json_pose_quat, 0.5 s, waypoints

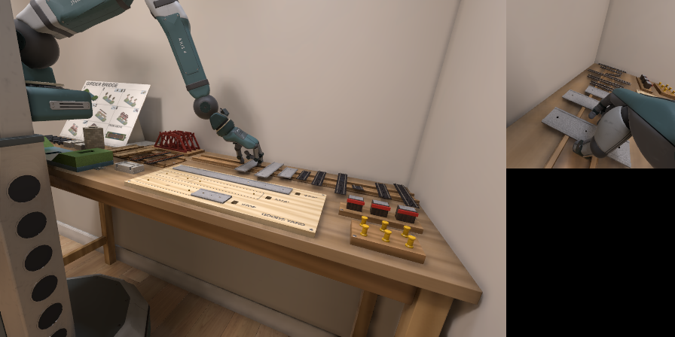R 301 -560 28, 45 -10 -89, -18 -98 2, 32, tips 15 15 125, 15 79 125, 6 44 74. Base. Camera -470 -720 226, 94 18 -27, 21 -97 8
{"arm": {"position": [0.301, -0.560, 0.028], "rotation": [0.031, 0.968, -0.087, 0.234], "gripper": 0.032, "thumb": [0.015, 0.015, 0.125], "index": [0.015, 0.079, 0.125], "middle": [0.006, 0.044, 0.074]}, "base": [0.000, 0.000, 0.000]}

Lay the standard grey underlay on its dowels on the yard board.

{"arm": {"position": [0.301, -0.560, 0.019], "gripper": 0.030, "thumb": [0.015, 0.017, 0.125], "index": [0.015, 0.077, 0.125]}}
